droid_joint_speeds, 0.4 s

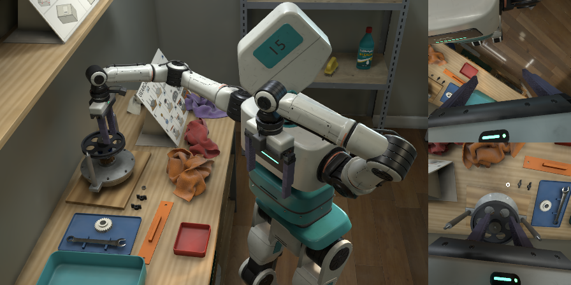R joints 107 81 -93 73 89 -104 40, 396 -605 227, -1 2 -100, 75 66 1, 54. L joints 156 36 -104 107 -33 101 -110, 272 139 447, 0 0 -100, 0 100 0, 128. Torso joints 392. Base. Camera 951 866 1330, -46 -65 -61, -80 60 -4

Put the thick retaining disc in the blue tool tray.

[0.02, -0.23, -0.03, -0.55, -0.05, 0.01, -0.33, 0.58, 0.00, 0.00, 0.00, 0.00, 0.00, 0.00, 0.00, 0.00, 0.001, 0.000, 0.000, 0.000]
